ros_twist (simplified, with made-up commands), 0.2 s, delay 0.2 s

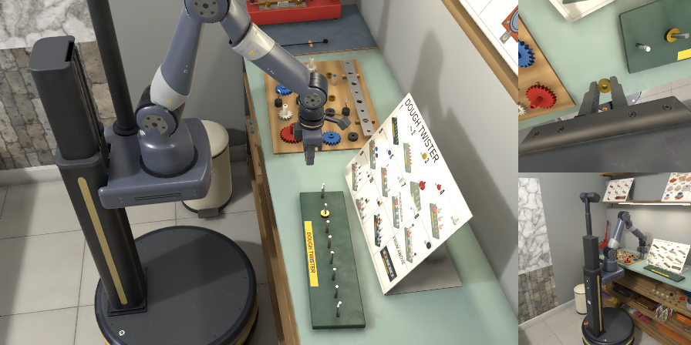R 442 -91 102, 0 0 -100, -9 -100 0, 21. Base. Camera 192 -1176 1162, 7 70 -71, 99 -12 -2

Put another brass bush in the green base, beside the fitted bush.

twist: {linear: {x: 0.010, y: -0.235, z: -0.002}, angular: {x: 0.00, y: 0.00, z: 0.00}}
gripper: {position: 0.017}
cmd_vel: {linear: {x: 0.000, y: 0.000}, angular: {z: 0.00}}
